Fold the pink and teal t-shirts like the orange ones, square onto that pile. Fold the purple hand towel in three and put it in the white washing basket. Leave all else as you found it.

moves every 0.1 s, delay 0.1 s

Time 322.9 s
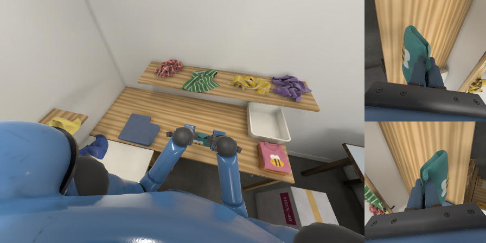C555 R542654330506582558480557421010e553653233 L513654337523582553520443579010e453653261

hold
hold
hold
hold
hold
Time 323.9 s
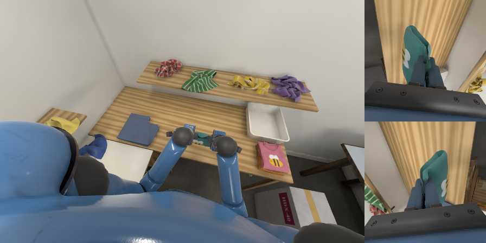C555 R543653329506582558481558421010e554653233 L513654337523582553520443579010e454653261

B508463500
B509456501
B510451501
B511446500
B512442500
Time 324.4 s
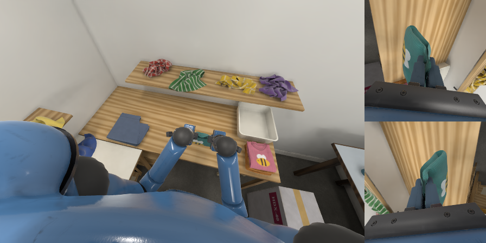C555 R542654330506582558480558421010e553653233 L513654337523582553520443579010e454653261

B513438501
B514437501
B514435500
B513435500
B513436501
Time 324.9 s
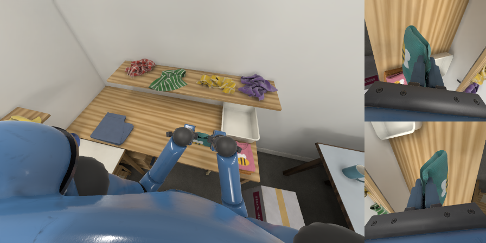C555 R542654330506582558480557421010e549653233 L512654337523582553520443579010e449653261

R499499499 B513438501
B512441500
B511445500
B510451500
B509457501
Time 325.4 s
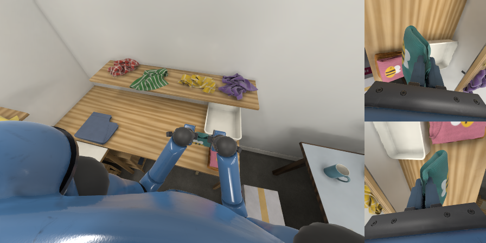C555 R542654330505582558480557421010e552653233 L512654337523582553520443579010e452653261

B508463501
B506470500
B504478500
B503486500
hold
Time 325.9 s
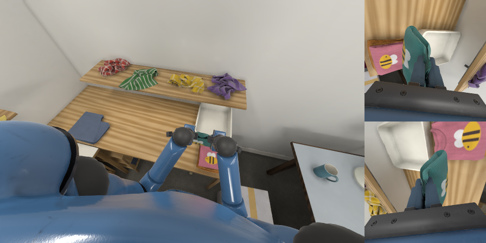C555 R542654329505582558480557421010e551653233 L512654337523582553521443579010e451653261

hold
hold
hold
hold
hold
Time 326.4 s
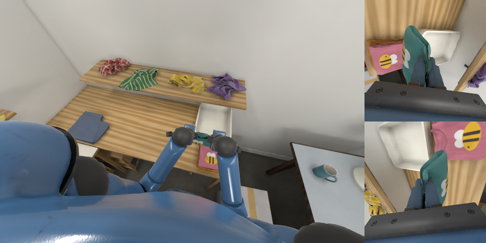C555 R542653329506582558480558421010e554653233 L513654337523582553520443579010e454653261

B500500500
hold
hold
hold
hold
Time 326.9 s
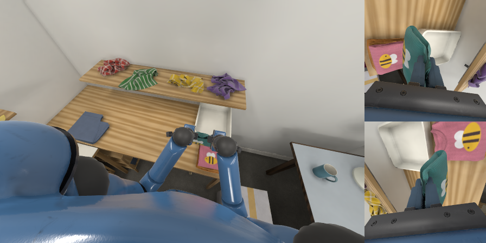C555 R542653330506582558480558421010e553653233 L513654337523582553520443579010e453653261

hold
hold
R511500492498500501500 L511500491498500501500
R521501484497499501500 L521501483497499501500
R523502481496499501500 L523502480496499501500
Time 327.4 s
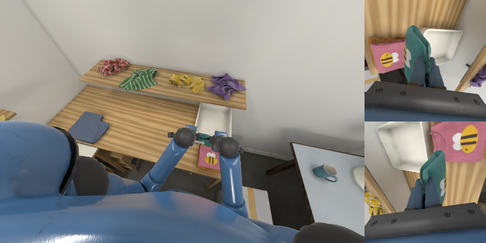C555 R545654327505583556480556420010e553653232 L516654334522583552521444580010e454653261

R522503480496500501500 L522503479496499501500
R519504481496500501500 L519504479496499501500
R516506481495499501500 L516505480496499501500
R514506481496499500500 L514506481495500501500
R512507481496500500500 L512507481495500501500
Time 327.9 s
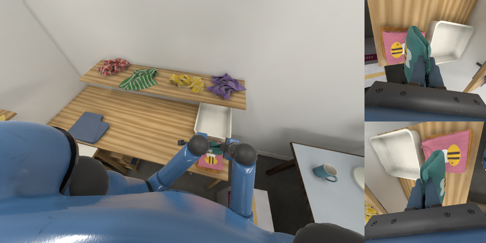C555 R556656317502587550480549415010e553653224 L526656324519587546520450585010e459652263

R509508481496500501500 L509508480496499501500
R507509481495500501500 L507509480496499500500
R505513481493500501500 L504513480493500501500
R502518481491500502500 L502517481490500502500
R500523480490500502500 L501523481490500502500
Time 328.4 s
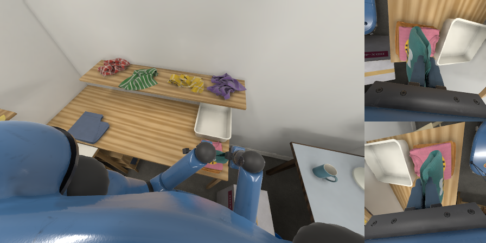C555 R560662306500591541480540411010e552652216 L530662313517591537520460589010e460652262

R500524482490500502500 L500525482491500502500
R499516489 L499516488494500501500
R500505496
R500500499
hold
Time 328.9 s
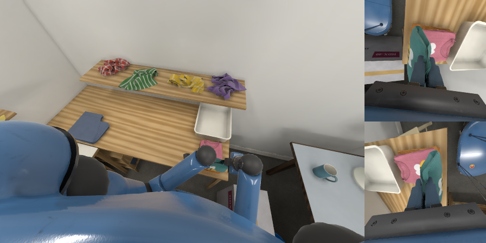C555 R560670300498595531479530407010e551651212 L530670306515595527521470593010e458653261

hold
hold
hold
R500500501
hold
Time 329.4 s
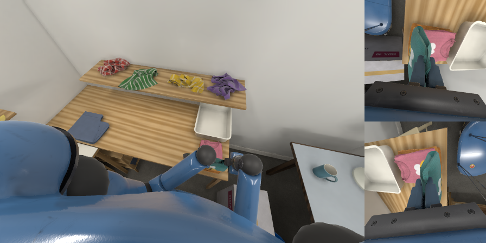C555 R560670300498595531479530407010e551651212 L530670306515595527521470593010e458653261

hold
hold
hold
hold
hold
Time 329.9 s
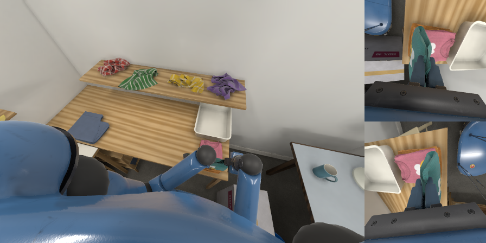C555 R560670300498595531479530407010e551651212 L530670306515595527521470593010e458653261

hold
hold
hold
hold
hold
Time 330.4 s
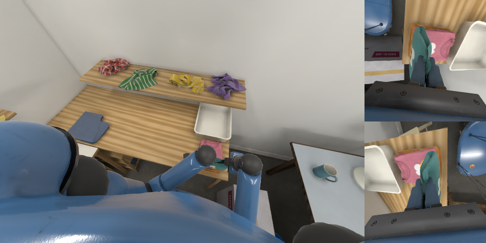C555 R560670300498595531479530407010e551651212 L530670306515595527521470593010e458653261

hold
hold
hold
hold
hold
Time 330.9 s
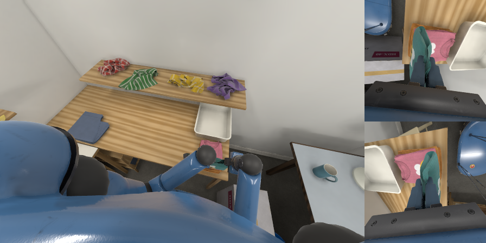C555 R560670300498595531479530407010e551651212 L530670306515595527521470593010e458653261

hold
hold
hold
hold
hold
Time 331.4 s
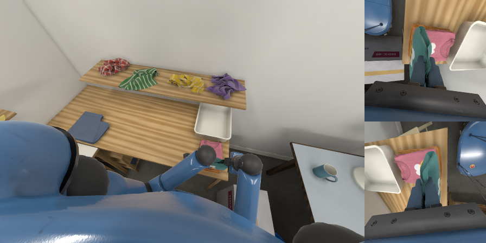C555 R560670300498595531479530407010e551651212 L530670306515595527521470593010e458653261

hold
hold
hold
hold
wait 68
R501506497499500500500 L501506497499500500500
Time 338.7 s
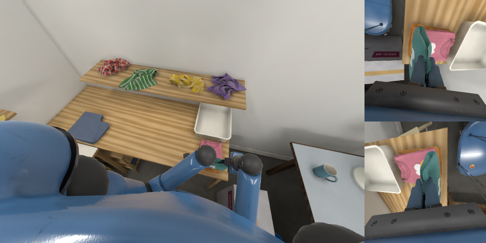C555 R560670300498595531479530407010e551651212 L530670306515595527521470593010e458653261

R501512495498500501500 L501513495
R501513496 L501514496498500500500
R501511498499499500500 L501511499
R501509503498499500500 L502509504498500500500
R502507508497500500500 L502508508498500501500
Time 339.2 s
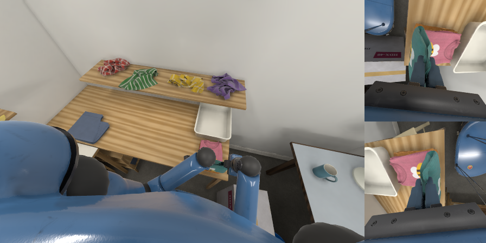C555 R560677299497596528479527406010e550651210 L531677306515596524521473594010e457653261

R503506513 L503506513498500501500
R504505516498500501500 L503505516497501500500
R504504516497500501500 L503504516497500500500
R503504516497500501500 L503504516497500501500
R503504515497500500500 L503504516497500501500
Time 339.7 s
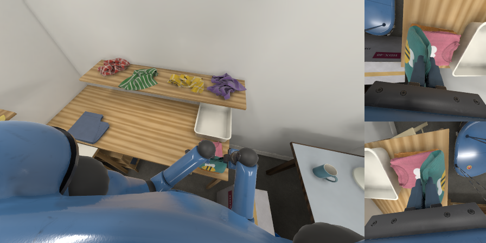C555 R562679306496597524479522405010e551652218 L533679313514597520521478595010e460652263

R503504516497500500500 L503504516498500501500
R503505517497500501500 L503505516497500500500
R503506516497500501500 L504505516497500500500
R503507517497500501500 L503507517497500501500
R504509518496500501500 L503510518496500501500
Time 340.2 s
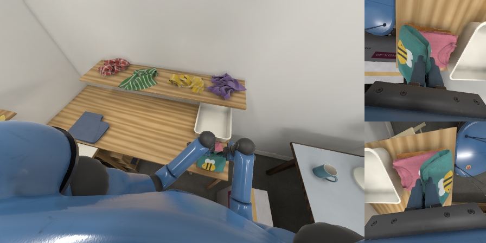C555 R564682315495598518479516404010e554653230 L535682322512598514522483596010e466651268

R504512518495500501500 L504513518495500501500
R504515518496500501500 L504514518496500501500
R503516517496500501500 L504515517496500501500
R503515516496500501500 L503515516496500501500
R503515515496500501500 L503515515496500501500
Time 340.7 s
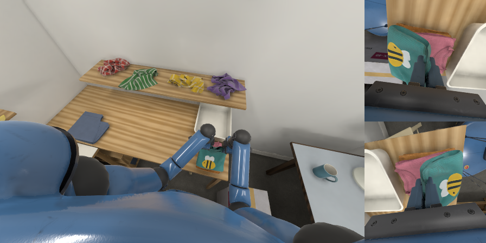C555 R566691326492599509479507403010e556652245 L537691333510599505522493597010e472648277

R503516515496500500500 L503516515496500501500
R503516514496500500500 L503516514495500501500
R502516513496500501500 L502516514495500500500
R502516512496500501500 L502516512496500500500
R502515511495500501500 L502515511496500501500
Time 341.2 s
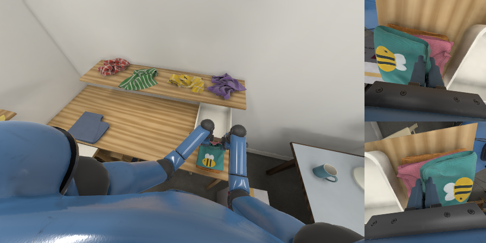C555 R568700334491600500479498402010e558649255 L538701341508600496522502597010e477644286

R502514510495500501500 L502514510495500501500
R502513509495500501500 L502513509495500501500
R501513508495500501500 L501513508495500501500
R501512507495500501500 L501511506495500501500
L501506503
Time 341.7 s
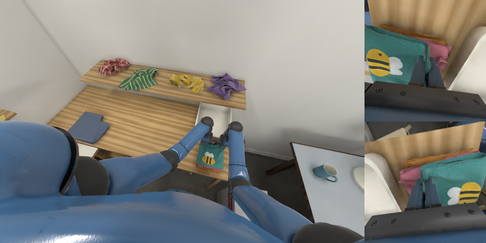C555 R569708339489599490479488403010e560645266 L539708345506599486522512597010e483638294

R500501501 L500502501
hold
hold
hold
hold
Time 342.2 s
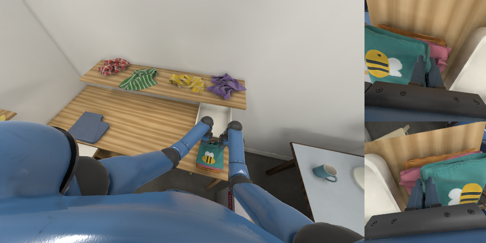C555 R569709339489599490479488403010e561645267 L539709346506599486522512597010e483637295

R500500500
hold
hold
hold
hold
hold
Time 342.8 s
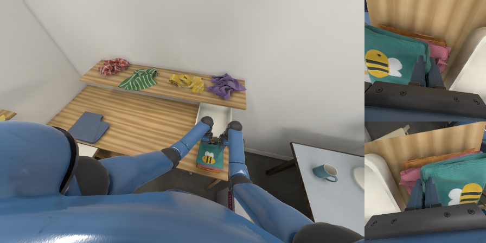C555 R569709339489599490479488403010e560645266 L539709346506599486522512597010e483637295

hold
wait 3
R502500501 L502499501
R504501502500501500506 L504500503500499500505
R504500503 L503500503
R502500503501500500521 L501500502501500500520
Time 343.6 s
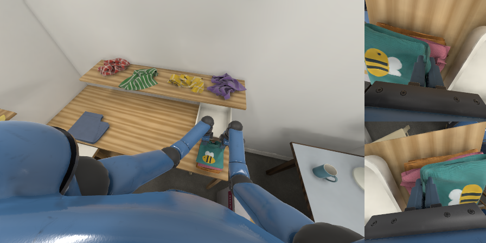C555 R570709339489599490478488403010e561645267 L540709346506599486521512597010e484636296

R500499502 L500499502
R500499501501500500524 L500499502501500500514
R501498503502500499500 L501498504502500500500
R501498506503500499503 L502498505503500499503
R502497508504500500500 L502497507503500499500
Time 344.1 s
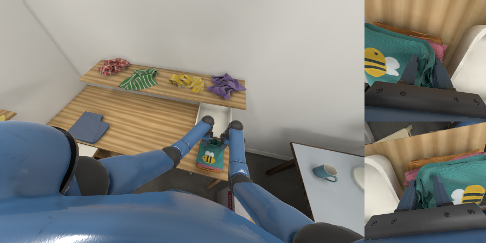C555 R570708342490599493478491403037e561645267 L541708348507599490522509597036e484636296

R502497508504500500500 L502497508503500500500
R502497508503500499500 L502497509504500499500
R502497508503500499500 L502497508504500499500
R502496507503500499500 L501496506503500499500
R501495505504500499500 L501495505503500499500
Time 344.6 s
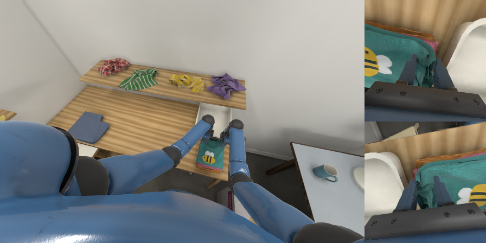C555 R571707346491600499478497402037e561644268 L542707352508600495522503598036e485636296

R500493502505500499500 L501493503505500499500
R500490500505500499500 L500489500506500499500
R500484499506500499500 L499484498506500499500
R500479498506500499500 L500480498506500499500
R499476497506500498500 L500476498506500499500
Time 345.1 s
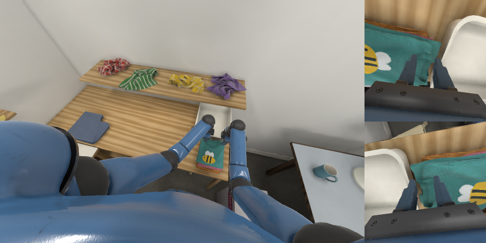C555 R572701347493599509478507403037e560646264 L542701353510599505522493597036e482639292

R499476497505500498500 L499475497505500499500
R499484498503500500500 L499485498503500499500
L500495500
R500500500500500500500
hold
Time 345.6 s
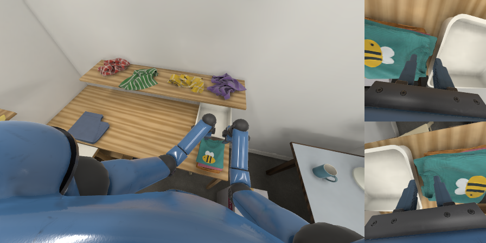C555 R571693346494599515478514403037e560648260 L542692353512599512521486597036e480642289

hold
R500500500 L500500499
hold
hold
L500500499
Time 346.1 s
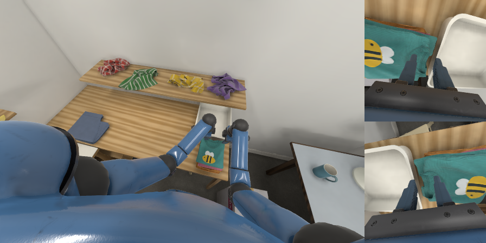C555 R571693346494599515478514403037e559648259 L542693352512599511521486597036e480642289

hold
hold
R503486500503503500500 L495492498504498500500
R505472500506506499500 L489485497508496499503
R506468499507508499500 L487482495510495499500
R507469499507508499500 L486483495510495499500
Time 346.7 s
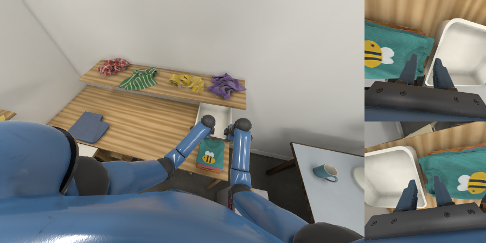C555 R573685346496598521473520406037e559648258 L539689351512597519518479596036e477644285

R507469501508507499500 L486484496510495499500
R508469503508507499500 L486485498509495499500
R508469504507507499500 L485486498509494499500
R508469504507507499500 L484487498509495499500
R509467504506507502500 L482488497509496498503
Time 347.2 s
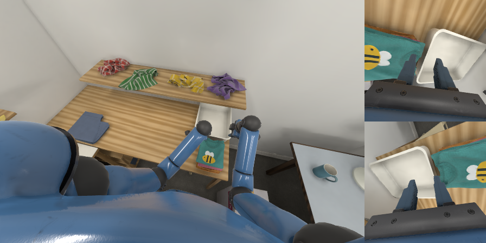C555 R578666347503593537459535415037e560649257 L530679350511591540507460591039e468649274

R510466505505507506500 L481488497509496496504
R511464508505506507500 L479488497508496495500
R512463510505506507500 L478488497508496495505
R513464512504506507500 L478489498508496496500
R513465514504506508500 L477490499508496496500
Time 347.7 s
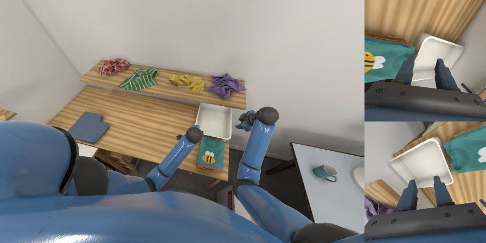C555 R583648351497589545446536424037e564646264 L520673348515583553497447584044e459652266

R512467515505507508500 L477490499508496495500
R512470516505507507500 L478491499508496495500
R511474518505506507500 L479492499508496496503
R509478519504506507500 L480492500508497496500
R509482521501506507500 L482493500507497495500
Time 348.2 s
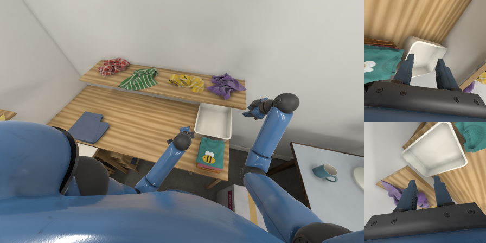C555 R590632360491584553432534435037e573639275 L508668348517573566486435575047e448653255

R509485523498506507500 L484494500505497495500
R508487526496505507500 L485494501504497496500
R508487528495505508500 L485495501503497496500
R509488530495506508500 L485495501503497496503
R510490532496506507497 L486495501504497496500
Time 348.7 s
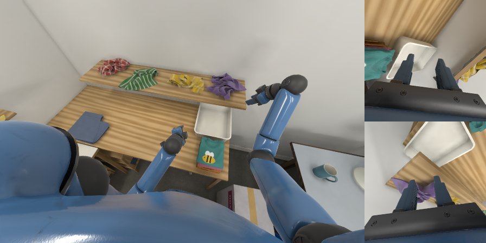C555 R595624374484585549422519441037e579627288 L499665348520565573476431568047e441652246

R510491534496505507497 L487495501504497495500
R510492536496505507497 L487496500503497495500
R510494538496505507500 L488496501503497496500
R509497536496505507500 L490497502504497496500
R506498522498503504500 L494499502
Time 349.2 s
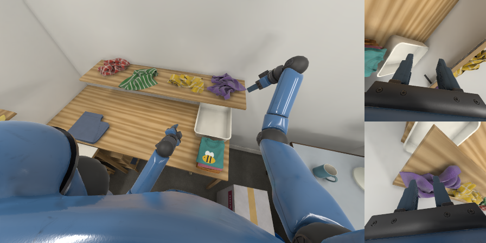C555 R601620394476587544415503448034e585608302 L492662349521559578466429562050e438651239

R502499507
hold
R500500499
hold
B504500500
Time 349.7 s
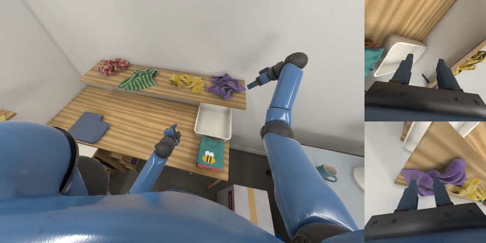C555 R602620398475587543414500449034e587601305 L491662349521557579464429561050e437650238

B512501500
B520501500
B525501500
B526501500
B524501500
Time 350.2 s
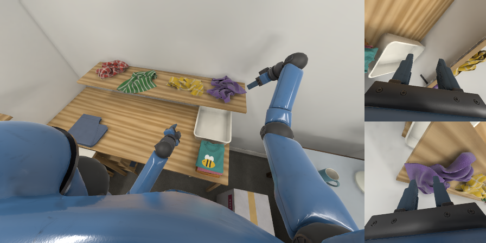C555 R602620398475587543414500449034e587601304 L491662349521557579464429560050e437650237

L500499499 B519501499
B512501499
hold
hold
hold
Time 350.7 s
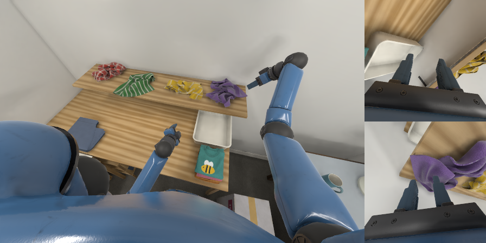C555 R602620397475587543414500449034e587601305 L491663349521557579465429561050e437650237

hold
hold
hold
hold
hold
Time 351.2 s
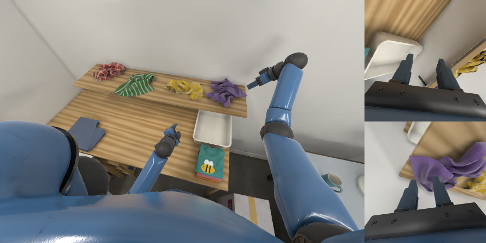C555 R602620397475587543414500449034e587601305 L491663349521557579465429561050e437650237

hold
R499511506498501499500
R499524515497503498503
R499527517496504498500
R500524515496504498500
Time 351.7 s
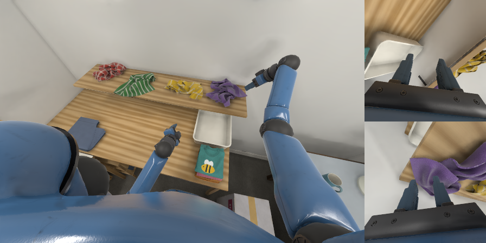C555 R601627402478588541412500452034e586599307 L491662349521557579465429560050e437650238

R499521511497503498500
R498519507498502498500
R499516504498502499500
R500512503499502499500
R500507502
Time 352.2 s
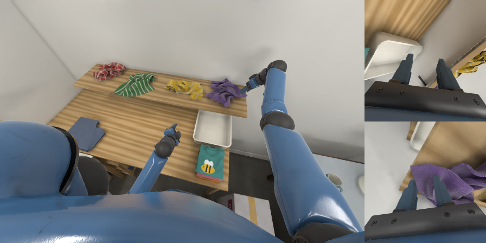C555 R601638407482591537410500456037e584592310 L491662349521557579465429561050e437650238

hold
hold
R500500499
hold
hold
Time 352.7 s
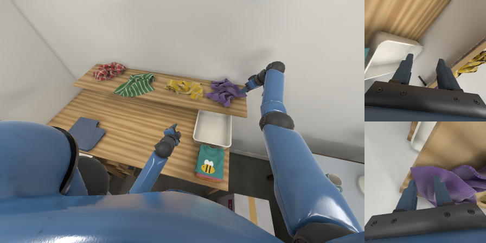C555 R601639407482591537410500457037e583592310 L491662349521557579465429561050e437650238

R500502500500501500500
R501506501
R501508501499500500500
R501506501
hold
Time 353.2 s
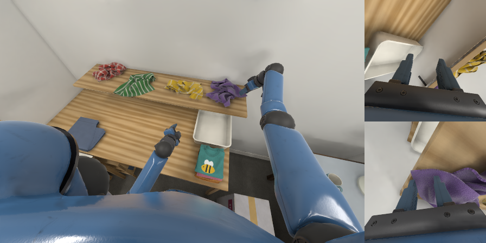C555 R601642407483592536410500457037e584591311 L491662349521557579465429561050e437650238

hold
hold
hold
R500500500
R500501500
R500501500
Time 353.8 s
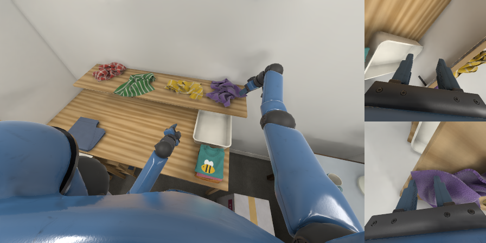C555 R601642407483592536410500457037e584591311 L491662349521557579465429561050e437650238

R500501500
R500501500
R500501500
R500502499
hold
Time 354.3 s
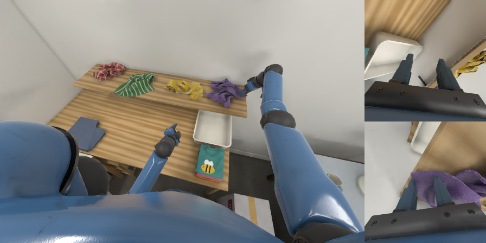C555 R601643407483591536410500457037e584591311 L491662349521557579465429561050e437650238

R500502500
R500502500
R500502500500500500495
R499503499
R498503498
